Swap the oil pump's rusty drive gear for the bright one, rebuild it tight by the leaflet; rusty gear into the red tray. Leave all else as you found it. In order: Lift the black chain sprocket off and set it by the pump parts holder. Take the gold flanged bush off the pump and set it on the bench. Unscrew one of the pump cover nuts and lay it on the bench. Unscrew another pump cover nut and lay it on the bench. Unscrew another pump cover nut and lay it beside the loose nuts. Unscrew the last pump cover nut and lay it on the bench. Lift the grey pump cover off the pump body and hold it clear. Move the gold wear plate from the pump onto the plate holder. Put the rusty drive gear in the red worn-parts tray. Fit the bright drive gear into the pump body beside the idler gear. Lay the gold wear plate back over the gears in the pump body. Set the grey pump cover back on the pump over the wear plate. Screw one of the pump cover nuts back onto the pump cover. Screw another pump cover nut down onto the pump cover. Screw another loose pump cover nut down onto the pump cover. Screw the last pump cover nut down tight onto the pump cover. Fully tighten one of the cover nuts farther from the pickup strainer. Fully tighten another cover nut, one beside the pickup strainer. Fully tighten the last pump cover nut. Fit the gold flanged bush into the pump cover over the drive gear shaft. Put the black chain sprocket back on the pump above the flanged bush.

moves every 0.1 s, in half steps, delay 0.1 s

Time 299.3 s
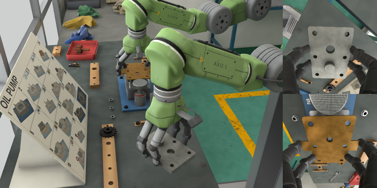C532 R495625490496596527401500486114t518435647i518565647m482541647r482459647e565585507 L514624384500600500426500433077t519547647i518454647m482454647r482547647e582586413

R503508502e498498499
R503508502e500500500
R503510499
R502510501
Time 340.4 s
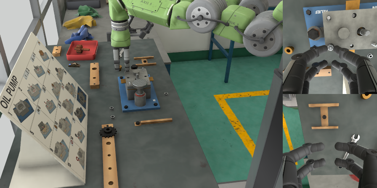C532 R497623569500600500401500487018t518483631i518517630m482517630r482483630e564584537 L482628498500600500526500404010t518513647i518488647m482488646r482512647e549565458

L512500482499382502500t500497500i500503500m500502501r500497500
L516500487502382501500t500495500i500506500m500504500r500495500
L515500488502390501500t500495500m500505500r500494500
L513500492500430500500t500494500i500506500m500506500r500494500
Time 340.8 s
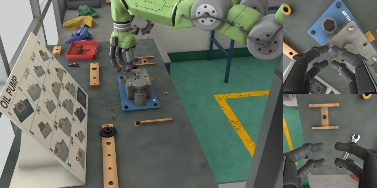C532 R497623569500600500401500487018t518483631i518517630m482517630r482483630e564584537 L484628496499600500585501448004t518510647i518490647m482490647r482509647e551563457

Lt500495500i500500499m500505500
L504502498501496498500t500491496i500514494m500512495r500487494
Lt500483491i500527486m500524486r500475486
Lt500477486i500535479m500532479r500467478
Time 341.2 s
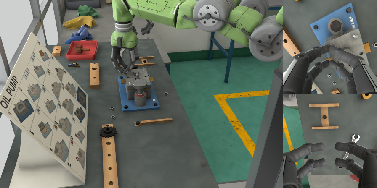C532 R497623569500600500401500487018t518483631i518517630m482517630r482483630e564584537 L485628495500600501594500467000t518506647i518492647m482494647r482505647e552563456

hold
L504502498498504499500
L501502498498514499500
L496502502499552502500
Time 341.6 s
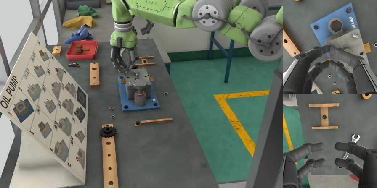C532 R497623569500600500401500487018t518483631i518517630m482517630r482483630e564584537 L485628495500600500593500464000t518506647i518493647m482495646r482504646e552563456

L491504506499594502500
L490504510500616500500
L494504513498620499500
L495504514497622501500
